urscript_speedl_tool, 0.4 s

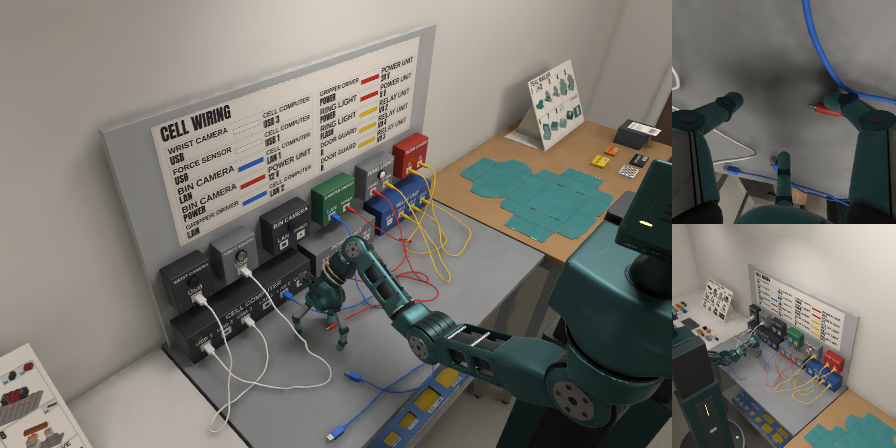R -24 947 779, -6 97 -23, 97 12 22, 104, tips 0 -61 153, 52 30 153, -52 30 153. Base. Camera 976, 1 61 79, 100 -1 0

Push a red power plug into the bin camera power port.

speedl(in_tool([-0.039, 0.033, 0.008, 0.00, 0.00, 0.00]), a=5)
rq_move(75)
set_thumb([0.000, 0.000, 0.000])
set_index([0.000, 0.000, 0.000])
set_middle([0.000, 0.000, 0.000])
set_base([0.000, 0.000, 0.000])
